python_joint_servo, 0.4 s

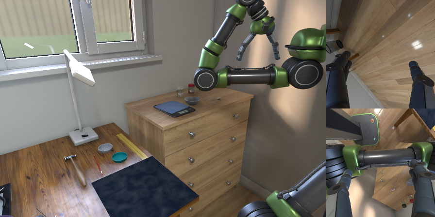R joints 2 80 130 1 110 -1, 252 -228 1204, 0 0 -100, 100 0 0, 126, tips 0 -75 146, 12 74 147, -12 74 147. L joints 18 36 57 -13 -103 -16, 688 443 614, 45 16 -88, -89 4 -45, 126, tips 0 75 145, 12 -74 147, -12 -74 147. Torso joints 399. Camera 495 679 1324, 16 -92 -37, -99 -16 -3
right.servo_j([0.033, 1.394, 2.269, 0.023, 1.923, -0.018])
right.gripper.move(0.126)
right.move_thumb(0.000, -0.075, 0.146)
right.move_index(0.012, 0.074, 0.147)
right.move_middle(-0.012, 0.074, 0.147)
left.servo_j([0.310, 0.633, 1.000, -0.221, -1.801, -0.284])
left.gripper.move(0.126)
left.move_thumb(0.000, 0.075, 0.145)
left.move_index(0.012, -0.074, 0.147)
left.move_middle(-0.012, -0.074, 0.147)
torso.move(0.399)

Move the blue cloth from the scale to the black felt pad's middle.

right.servo_j([0.036, 1.409, 2.254, 0.025, 1.923, -0.019])
left.servo_j([0.311, 0.634, 1.015, -0.222, -1.818, -0.289])
torso.move(0.442)
